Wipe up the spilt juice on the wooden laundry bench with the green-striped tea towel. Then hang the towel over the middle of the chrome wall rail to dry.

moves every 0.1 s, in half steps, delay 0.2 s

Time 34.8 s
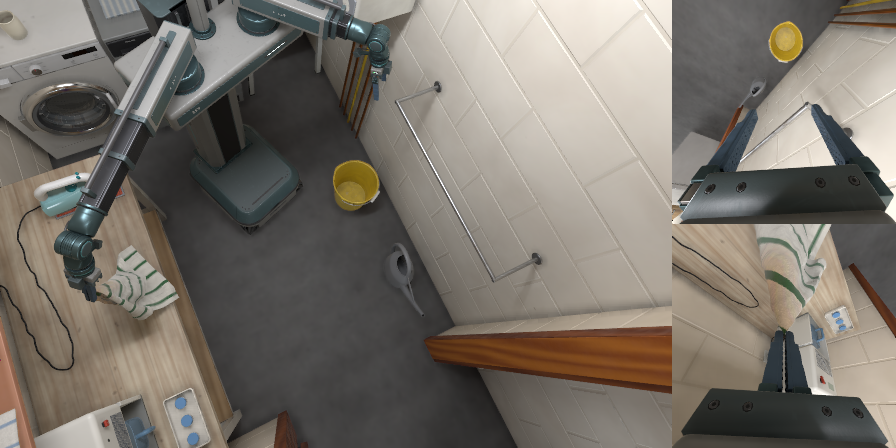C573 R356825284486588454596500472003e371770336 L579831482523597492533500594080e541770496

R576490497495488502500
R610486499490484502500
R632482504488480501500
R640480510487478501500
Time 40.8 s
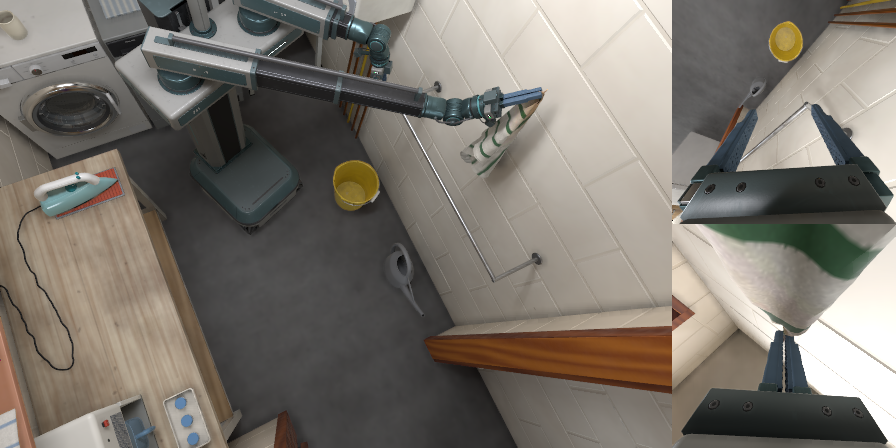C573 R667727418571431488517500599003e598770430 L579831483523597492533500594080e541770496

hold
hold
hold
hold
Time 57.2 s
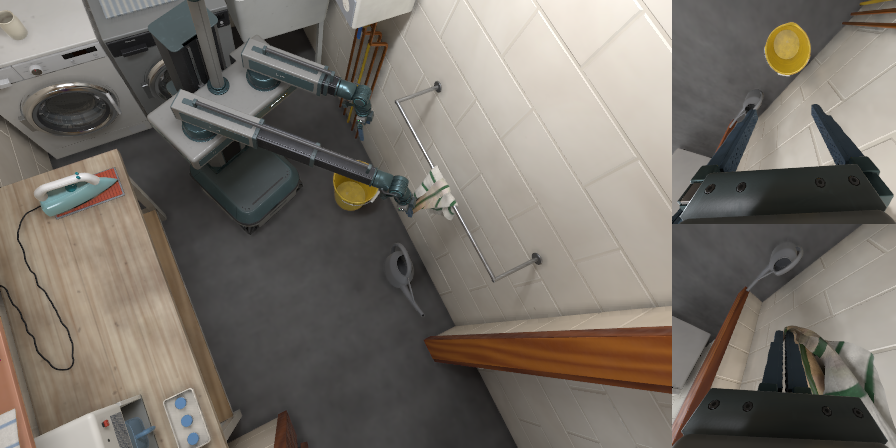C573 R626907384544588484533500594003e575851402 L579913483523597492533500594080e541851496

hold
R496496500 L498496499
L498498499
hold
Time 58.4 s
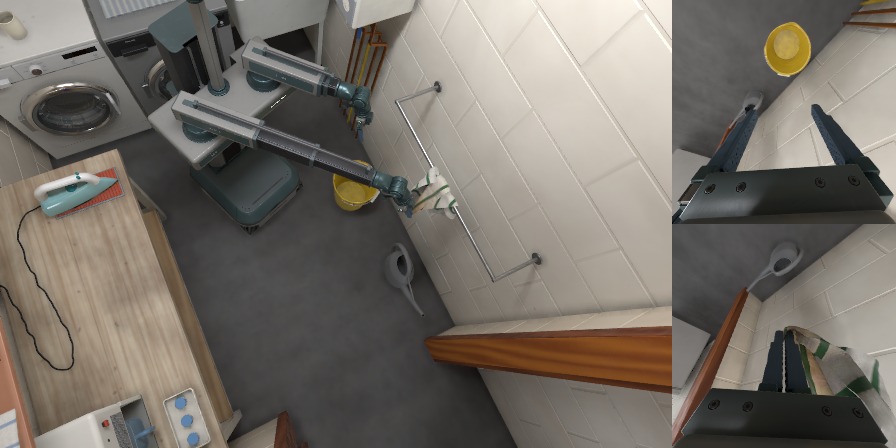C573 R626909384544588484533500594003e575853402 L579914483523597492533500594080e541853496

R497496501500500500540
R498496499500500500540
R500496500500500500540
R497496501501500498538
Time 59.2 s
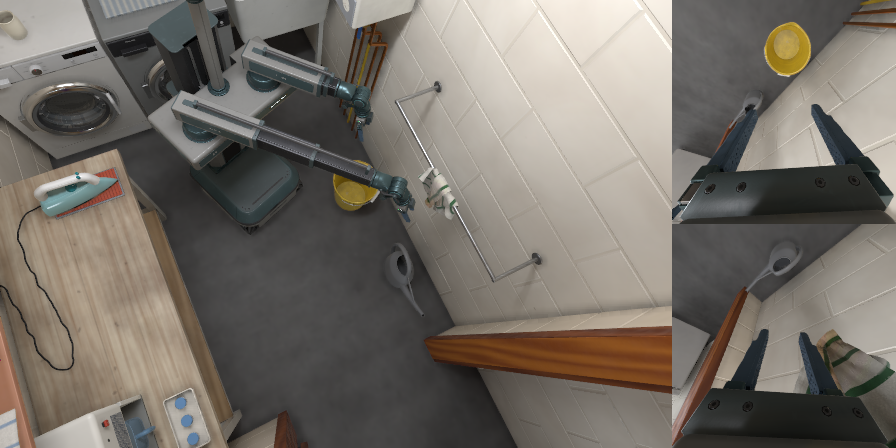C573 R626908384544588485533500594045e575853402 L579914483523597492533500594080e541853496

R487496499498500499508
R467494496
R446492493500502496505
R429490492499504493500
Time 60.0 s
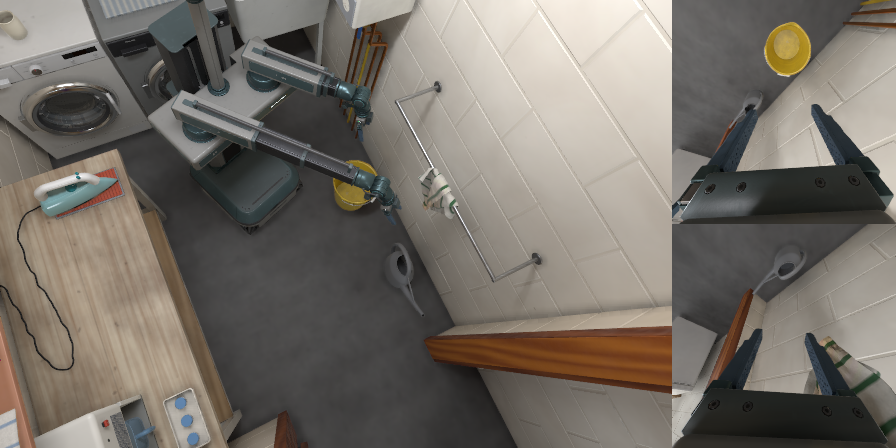C573 R609907382547586482536500593063e558853403 L579914483523597492533500594080e541853496

R435490497498504495500
R452492498
R470494499499502497500
R485496500
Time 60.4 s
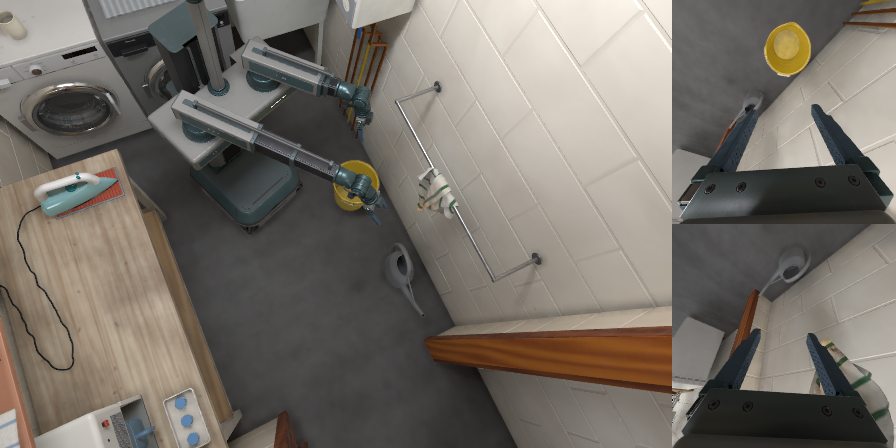C573 R594906381550584479539500592068e541853404 L579914483523597492533500594080e541853496

R496498500500500500503
hold
hold
hold
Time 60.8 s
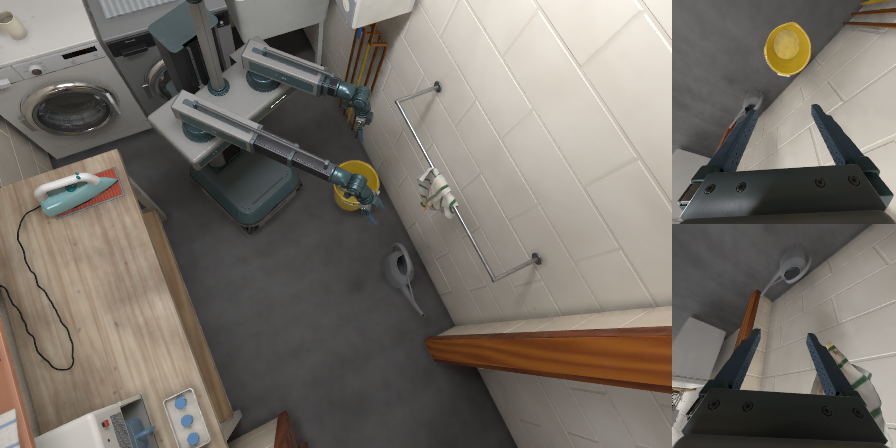C573 R591905381551584479539500592068e537853405 L579914483523597492533500594080e541853496

hold
hold
hold
hold
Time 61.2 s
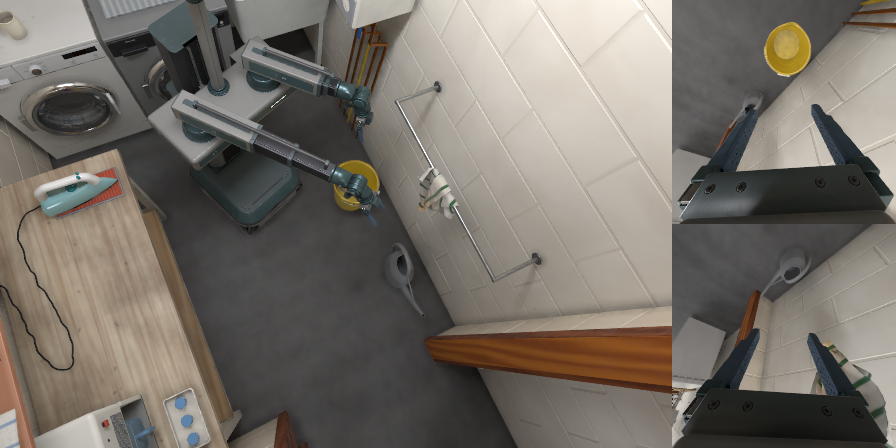C573 R591905381550584479539500592071e537853405 L579914483523597492533500594080e541853496

hold
hold
hold
hold
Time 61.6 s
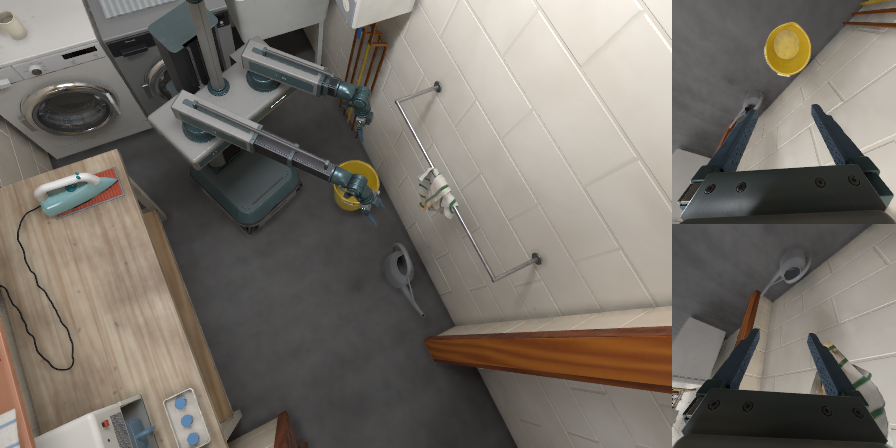C573 R591906381550584479539500592071e537853405 L579914483523597492533500594080e541853496

hold
hold
hold
hold
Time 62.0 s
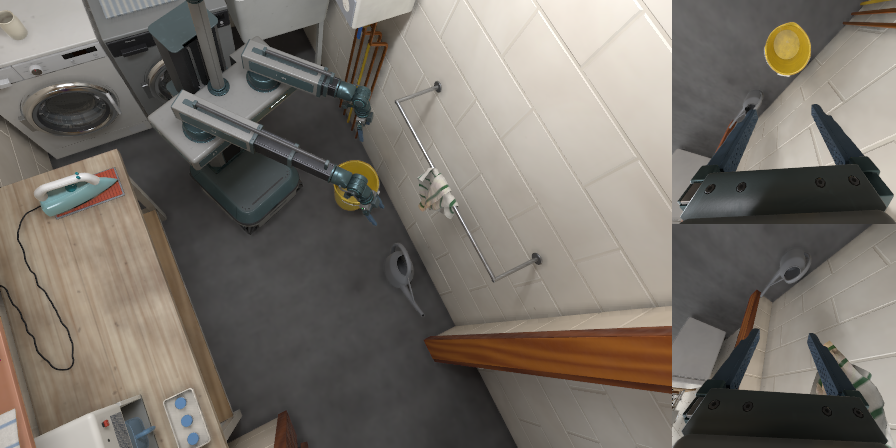C573 R591906381550584479539500592071e537853405 L579914483523597492533500594080e541853496

hold
hold
hold
hold
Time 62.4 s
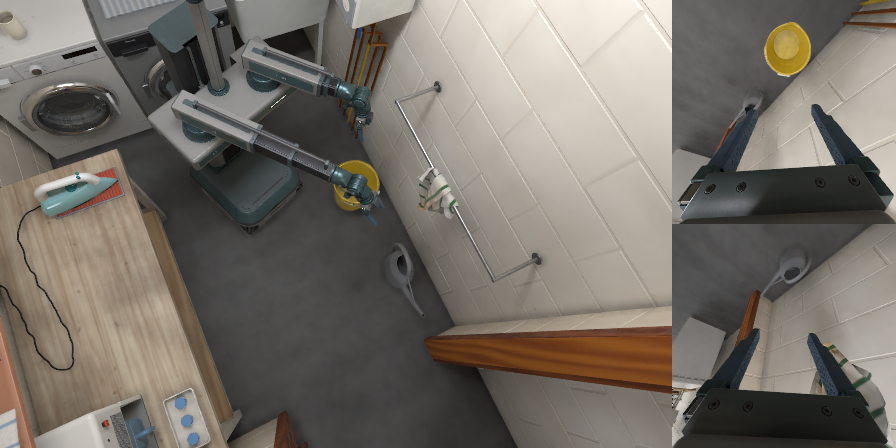C573 R591906381550584479539500592071e537853405 L579914483523597492533500594080e541853496

hold
hold
hold
hold
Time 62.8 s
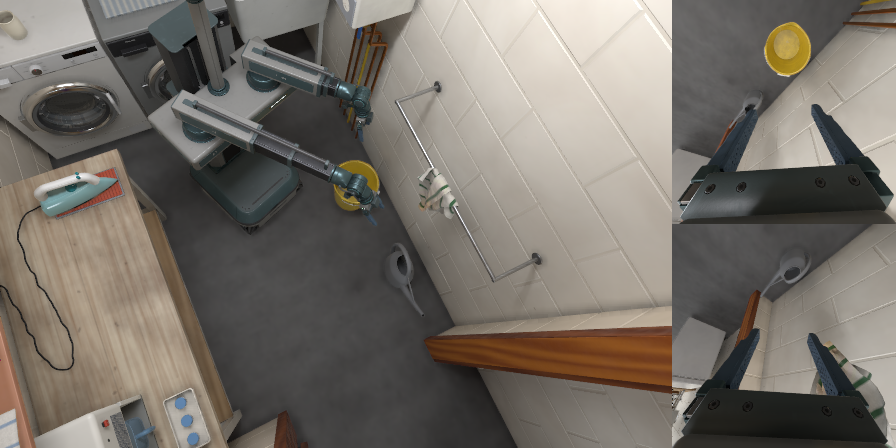C573 R591906381550584479539500592071e537853405 L579914483523597492533500594080e541853496

hold
hold
hold
hold
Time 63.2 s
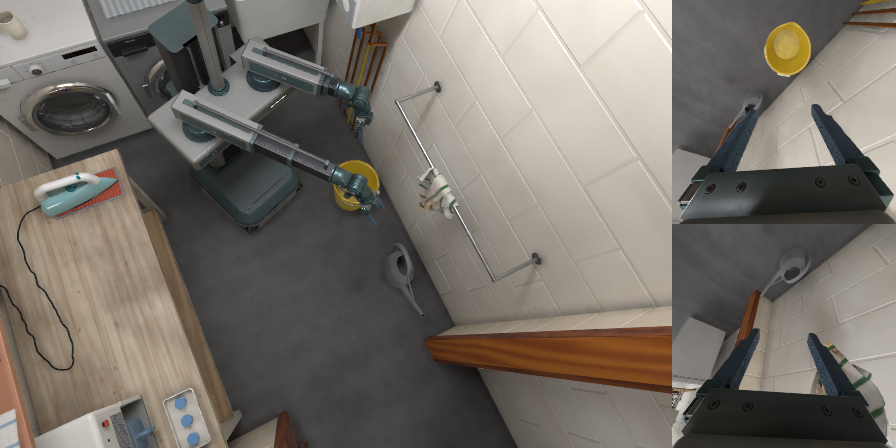C573 R591906381550584479539500592071e537853405 L579914483523597492533500594080e541853496

hold
hold
hold
hold
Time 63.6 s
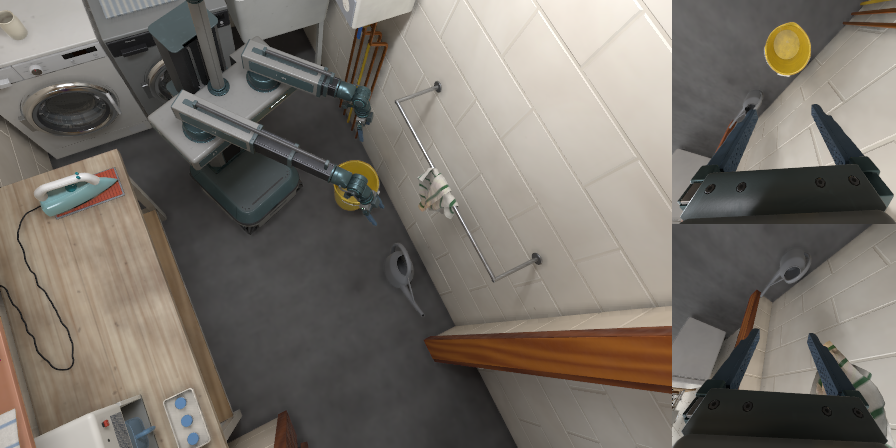C573 R591906381550584479539500592071e537853405 L579914483523597492533500594080e541853496

hold
hold
hold
hold
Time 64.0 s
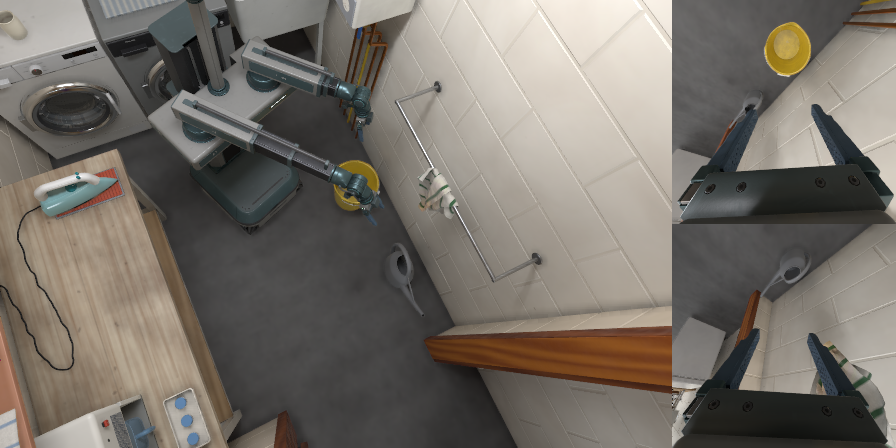C573 R591906381550584479539500592071e537853405 L579914483523597492533500594080e541853496

done
